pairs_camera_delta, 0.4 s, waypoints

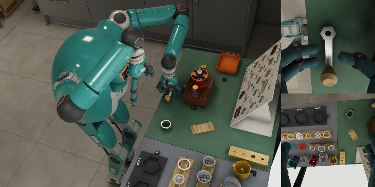R 5 -23 1191, 13 65 75, 40 -73 56, 126, tips 0 -75 146, 12 74 147, -12 74 147. L 157 -1 1750, 10 64 76, 92 24 -32, 30, tips 0 24 130, 12 -23 131, -12 -23 130. Base. Camera 1352, -12 -65 -75

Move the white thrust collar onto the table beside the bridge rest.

R: position x=+0 y=+0 z=+0 | L: position x=+45 y=-95 z=-113 rotation rx=+0.1 ry=-0.1 rz=+0.1 grip=+14 thumb thumb_x=+0 thumb_y=+6 thumb_z=+0 index index_x=+0 index_y=-7 index_z=+0 middle middle_x=+0 middle_y=-7 middle_z=+0 | base forward=+0 left=+0 turn_left=+0.0
